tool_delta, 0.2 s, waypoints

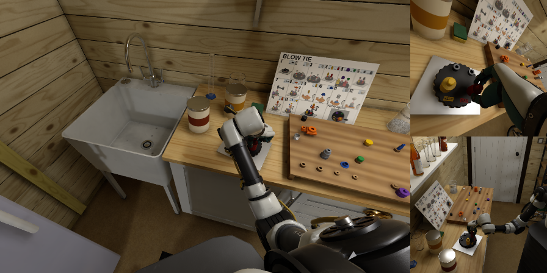R 199 561 469, -1 100 0, 75 0 66, 22, tips 16 27 124, 24 64 125, 6 63 125, -10 43 56, -22 42 51. Base. Head -21 48. Camera 1548, 0 75 67, 100 0 0

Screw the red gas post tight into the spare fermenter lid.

R501500500499499524486t500502500i500499500m500499500r500500500l500500500 B500500500
